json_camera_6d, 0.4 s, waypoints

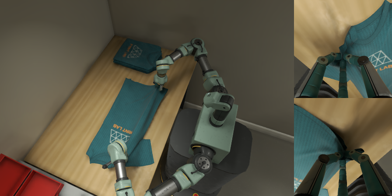R 88 -78 1487, -4 52 85, 93 34 -17, 3, tips 0 -6 147, 8 6 146, -11 6 146. L -153 371 1204, -4 52 85, -93 -34 16, 2, tips 0 7 146, 7 -7 146, -9 -5 143. Base. Camera 1297, -3 -54 -84
{"right": {"position": [0.088, -0.078, 1.487], "rotation": [0.376, -0.781, 0.499, 0.926, 0.340, -0.166], "gripper": 0.003, "thumb": [0.000, -0.006, 0.147], "index": [0.008, 0.006, 0.146], "middle": [-0.011, 0.006, 0.146]}, "left": {"position": [-0.153, 0.371, 1.204], "rotation": [-0.373, 0.785, -0.494, -0.927, -0.339, 0.161], "gripper": 0.002, "thumb": [0.000, 0.007, 0.146], "index": [0.007, -0.007, 0.146], "middle": [-0.009, -0.005, 0.143]}, "base": [0.000, 0.000, 0.000]}

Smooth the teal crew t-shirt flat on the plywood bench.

{"right": {"position": [0.083, -0.108, 1.443], "rotation": [0.377, -0.783, 0.496, 0.923, 0.363, -0.128], "gripper": 0.036, "thumb": [0.000, 0.023, 0.125], "index": [-0.025, -0.014, 0.115], "middle": [0.023, -0.013, 0.116]}, "left": {"position": [-0.152, 0.343, 1.159], "rotation": [-0.373, 0.785, -0.495, -0.924, -0.362, 0.121], "gripper": 0.032, "thumb": [0.000, -0.021, 0.126], "index": [-0.026, 0.015, 0.115], "middle": [0.019, 0.011, 0.119]}, "base": [0.000, 0.000, 0.000]}
